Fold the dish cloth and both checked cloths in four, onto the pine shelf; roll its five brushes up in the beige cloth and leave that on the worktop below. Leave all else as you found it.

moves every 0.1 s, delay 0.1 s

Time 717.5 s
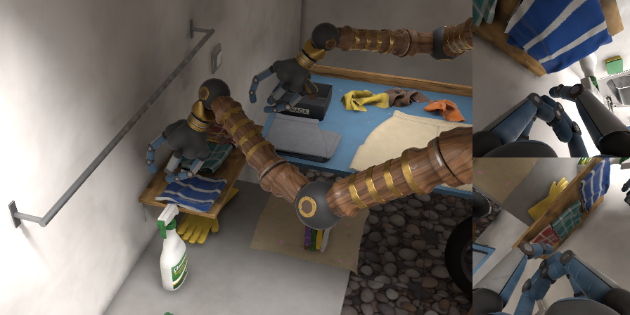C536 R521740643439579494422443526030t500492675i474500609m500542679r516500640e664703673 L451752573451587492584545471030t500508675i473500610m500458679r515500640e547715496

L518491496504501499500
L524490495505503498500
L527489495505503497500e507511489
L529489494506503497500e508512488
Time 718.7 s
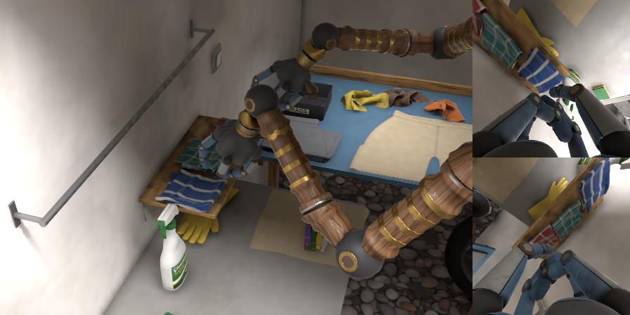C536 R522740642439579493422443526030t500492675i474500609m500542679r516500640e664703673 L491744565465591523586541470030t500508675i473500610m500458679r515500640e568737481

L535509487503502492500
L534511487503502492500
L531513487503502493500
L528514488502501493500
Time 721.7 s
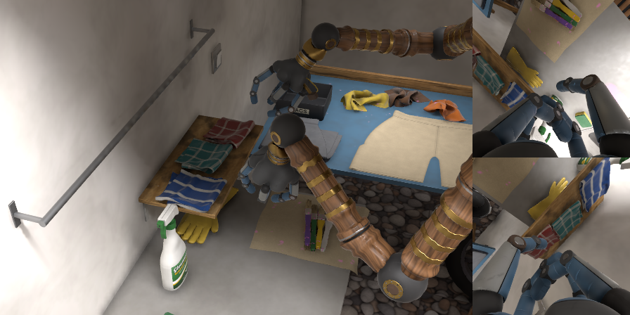C536 R522740643439579494422443526042t500475678i474500609m500537679r516500640e663703673 L518755555485593533592526469045t500528675i473500610m500463679r515500640e592749474

Rt500499498
Rt500502497
Rt500503497
Rt500502498
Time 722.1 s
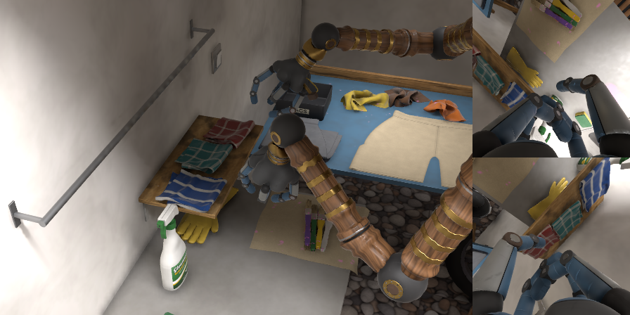C536 R521740643439579494422443526047t500471677i474500609m500537679r516500640e663703673 L518755555485593533592526469045t500528675i473500610m500463679r515500640e592749474

hold
hold
Re498509494
Re498520486
Re497526482
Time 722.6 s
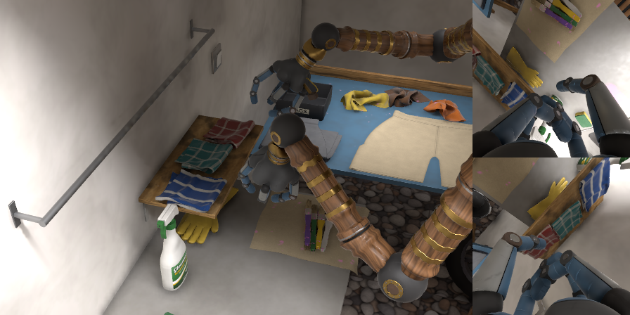C536 R521740643439579493422443526045t500473675i474500609m500537679r516500640e663704672 L518755555485593533592526469045t500528675i473500610m500463679r515500640e592749474

Re495526480
Re494525479
Re494524479
Re493523479
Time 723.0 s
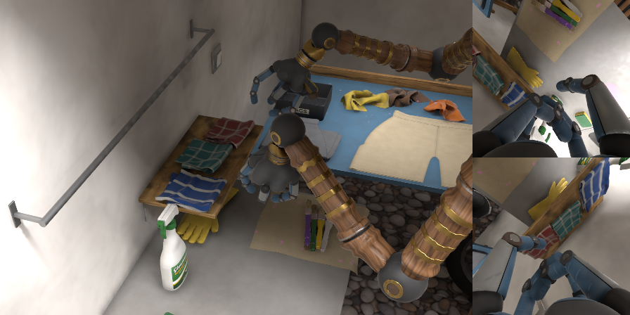C536 R522740642439579493422443526045t500473675i474500609m500537679r516500640e662715663 L518755555485593533592526469045t500528675i473500610m500463679r515500640e592748474

Re492522479
Re492520478
Re491519478
Re490518478
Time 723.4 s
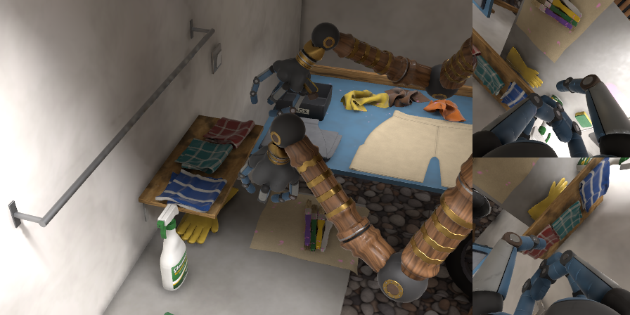C536 R522739643439579493422443526045t500473675i474500609m500537679r516500640e660725654 L518755555485593533592526469045t500528675i473500610m500463679r515500640e592749474

Re490517478
Re490515478
Re490514479
Re490513480
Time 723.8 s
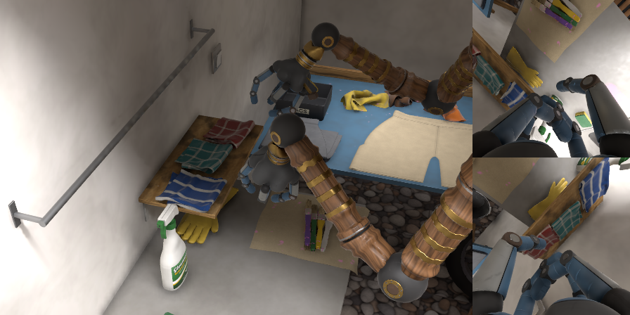C536 R521740642439579493422443526045t500473675i474500609m500537679r516500640e656733643 L518755555485593533592526469045t500528675i473500610m500463679r515500640e592749474

Re489512480
Re489510481
R501499498e490509482
Re490508482
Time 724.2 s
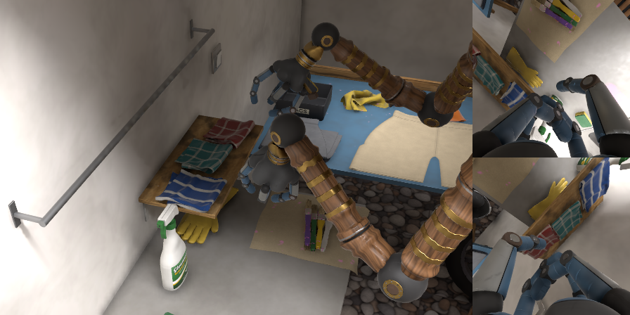C536 R522740642439579493422443526045t500473675i474500609m500537679r516500640e652739634 L518755555485593533592526469045t500528675i473500610m500463679r515500640e592749474

Re490507483
Re490506485
Re490506486
Re491505486
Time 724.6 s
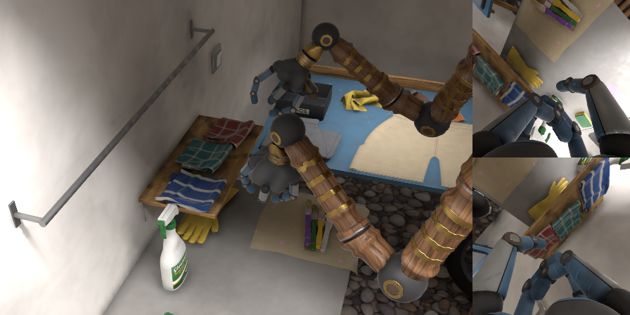C536 R522740643439579493422443526045t500473675i474500609m500537679r516500640e648742626 L518755555485593532592526469045t500528675i473500610m500463679r515500640e592749474

Re491504487
Re491504487
Re492503488
Re492502489
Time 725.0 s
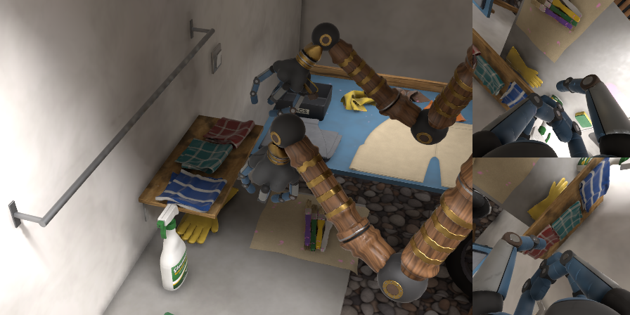C536 R522740642439579493422443526045t500473675i474500609m500537679r516500640e645745620 L518755555485593533592526469045t500528675i473500610m500463679r515500640e592749474

Re492502489
Re492502490
R501499499e493502491
R503500498e495502491 L502499499500501500500
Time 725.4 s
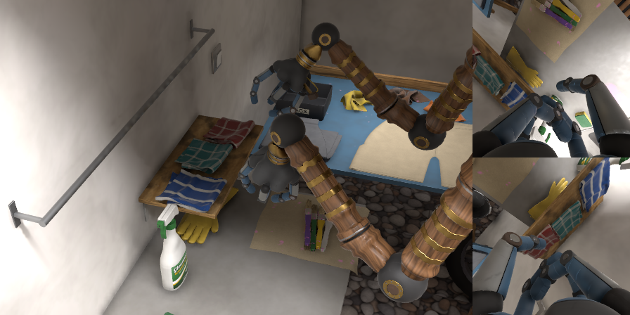C536 R522739642439579493422443526045t500473675i474500609m500537679r516500640e642746614 L518755555485593533592526469045t500528675i473500610m500463679r515500640e592749474

R509503498500499501500e503504489 L505500500501502501500
R516506498501498502500 L509501500502502503500
R522508498501498502500 L512502500502502503500
R524508498501497503500 L514502501502503504500
